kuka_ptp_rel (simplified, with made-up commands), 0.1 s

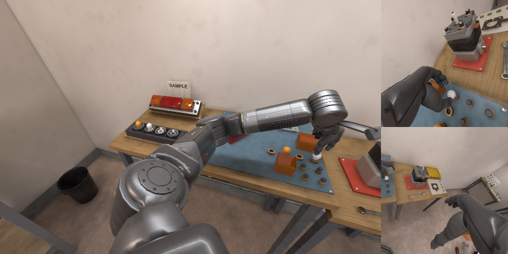R joints 122 26 -71 102 -95 107 -106, 433 -58 337, 0 0 -100, 100 0 0, 96, tips 15 -12 123, 21 106 124, 4 106 125, -13 107 122, -28 104 102. L joints 67 44 -48 93 44 -84 43, 601 285 65, 0 0 -100, -99 -15 0, 34, tips 15 -22 125, 24 -71 125, 6 -71 125, -10 -40 66, -22 -39 60. Torso joints 248. Base. Head 69 36. Camera 65 83 486, 25 76 -60, 93 -36 -8

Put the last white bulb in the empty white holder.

L: PTP_REL {A1 -0.13, A2 0.18, A3 0.05, A4 0.26, A5 0.04, A6 -0.01, A7 0.07}
L: GRIP(33.8)
